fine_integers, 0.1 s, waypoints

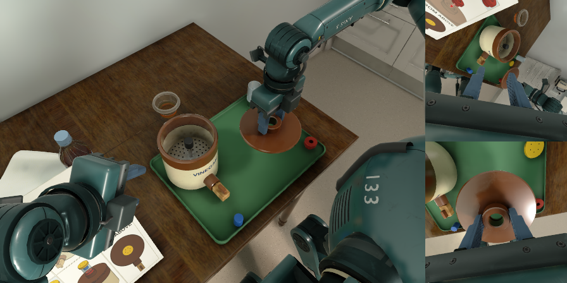R 366 -66 166, -1 0 -100, 1 -100 0, 46. L 358 272 303, 34 -55 -76, 38 -66 65, 40. Base. Camera 123 305 707, 44 -36 -82, -65 -76 -2
36638,-6628,16637,-31395,-98,159,4552,35846,27211,30262,23682,6433,2494,4035,0,0,0

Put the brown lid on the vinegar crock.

38461,-5080,18635,-31453,90,42,3577,35851,27217,30312,23676,6430,2494,4035,6,6,1
